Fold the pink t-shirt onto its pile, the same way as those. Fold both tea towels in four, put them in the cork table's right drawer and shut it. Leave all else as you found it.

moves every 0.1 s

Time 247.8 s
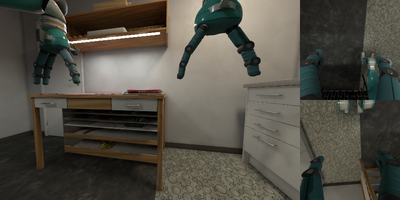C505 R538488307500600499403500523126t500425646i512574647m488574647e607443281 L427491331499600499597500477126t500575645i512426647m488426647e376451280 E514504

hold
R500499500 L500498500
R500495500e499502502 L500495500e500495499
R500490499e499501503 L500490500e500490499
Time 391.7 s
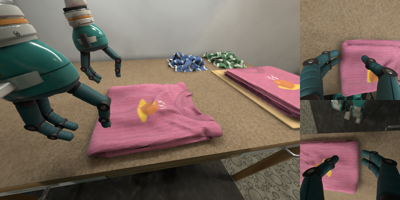C541 R470542278515599502402515485055t500463646i512535646m488535646e535480270 L462542332515599503598485515056t500537645i512464646m488464647e399452291 E514540

L499499500
hold
hold
R500506501t500504500i500496500m500496500 L500506500t500496500i500504500m500504500
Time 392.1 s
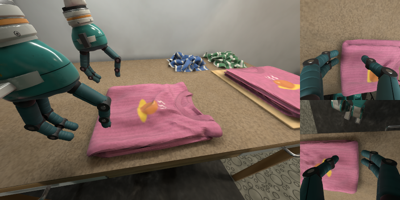C541 R470542278515599502402515485055t500463646i512535646m488535646e535480270 L462542332515599503598485515056t500537645i512464646m488464647e399452291 E514540

R500512501i500498500m500498500 L500512500i500503500m500503500
R499514500500500501500t500511498i500492499m500492499 L500515500499500501500t500489498i500508499m500509499
R499514500t500503500i500498500m500498500 L500514500t500497500i500502500m500502500
R500514501t500511498i500491499m500491499 L500514499t500489498i500509499m500509499e504504503
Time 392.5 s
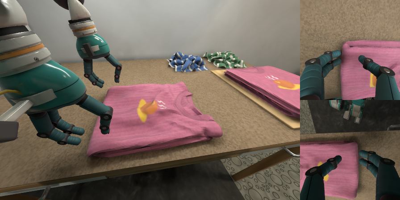C541 R470549279514599502402514485042t500471645i512530646m488530646e535483269 L462548332514599502598486515042t500530645i512469646m488470646e400455292 E514540

R500514501500501501500t500497501i500501501m500501501 L499514499t500503501i500499501m500499501
R500514500 L500514500500501501500m500498500
R500512501500500501500 L500513500
R500507500 L500508500m500498500
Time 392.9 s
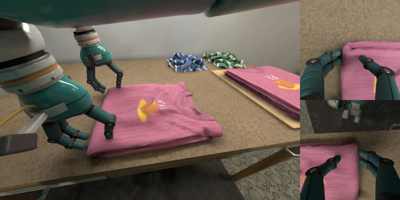C541 R470554279513599502402513486045t500469646i512530647m488531647e535487268 L462554331513599502598487514045t500532645i512469647m488469647e402457294 E514540

R500503500
hold
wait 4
L501500500
hold
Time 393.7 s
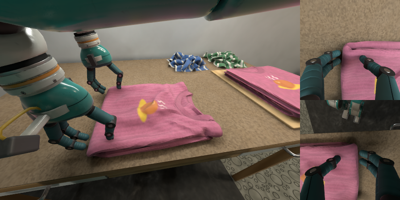C541 R470554279513599502402513486045t500468646i512531647m488531647e536487268 L462554331513599502598487514046t500532646i512469647m488469647e402458294 E514540

hold
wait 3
R500501500 L500501499
R500502500 L500502500
R500502500 L500503500
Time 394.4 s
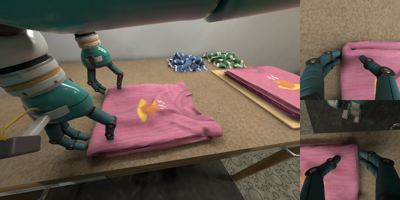C541 R470555279513599502402513486045t500468646i512531647m488531647e536487268 L462555331513599502598487514046t500532646i512469647m488469647e402458294 E514540

R500502500 L501503500
R500503500 L501503500
R501503500 L500503500
R501502500 L500502500
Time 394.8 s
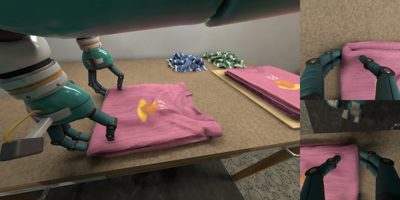C541 R470556279513599502402513486045t500468646i512531647m488531647e536488268 L462556331513599502598487514046t500532646i512469647m488469647e403459294 E514540

R500502500 L500502500
R500502500 L501503500
R500502500 L501503500
R501502500 L500502500
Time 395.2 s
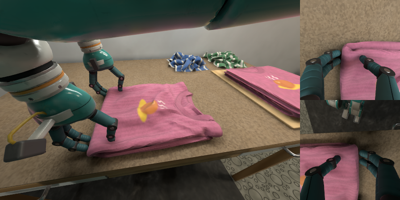C541 R470557279513599502402513486045t500468646i512531647m488531647e536488268 L463557331513599502598487514046t500532646i512469647m488469647e403459294 E514540

R500503500 L500502500
R500503500 L500503500
R500502500 L500503501
R500502500 L500503501
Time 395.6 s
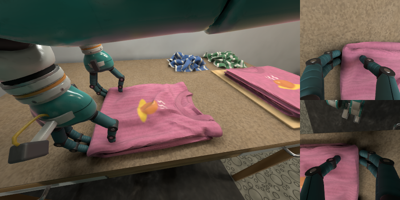C541 R470558279513599502402513486045t500468646i512531647m488531647e536489268 L462558331513599502598487514046t500532646i512469647m488469647e403460295 E514540

R501502500 L501502500
R500502500 L501502500
R500501500 L500502500
hold
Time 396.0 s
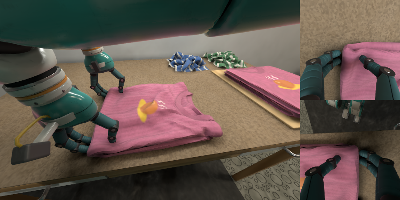C541 R470558279513599502402513486045t500468646i512531647m488531647e536489268 L463559331513599502598487514046t500532646i512469647m488469647e404461295 E514540

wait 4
R500501500t500499500 L500501500
hold
R500501500
L500501500
R500501500
L501502500
hold
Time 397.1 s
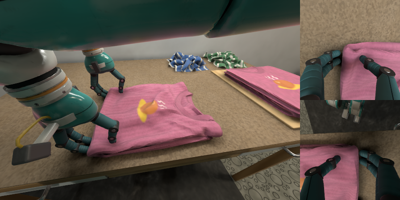C541 R470559279513599502402513486046t500468645i512531647m488531647e536489268 L463560331513599502598487514046t500532646i512469647m488469647e404461295 E514540

hold
Li500501499
R501501500t500505500i500495500m500494500 Lt500495500i500506500m500505500
R502501501 L502501500i500505500
R503501501t500505500i500495500 L503501500t500495500i500505500
R503501501t500505500i500495500m500494500 L503500501t500495500i500505500m500505500
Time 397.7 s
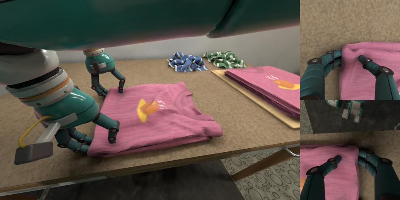C541 R471559279513599502402513486038t500471646i512527647m488526647e536489268 L463560331513599502598487514038t500529646i512473647m488472647e404461295 E514540

R503501501t500505500i500495500m500494500 L503500501t500495500i500505500m500505500
R503501501t500505500i500495500m500494500 L503501501t500495500i500505500m500505500
R504501501t500505500i500494500m500494500 L503501501t500495500i500505500m500505500
R504501501t500505500i500494500m500494500 L503501500t500495500i500505500m500505500
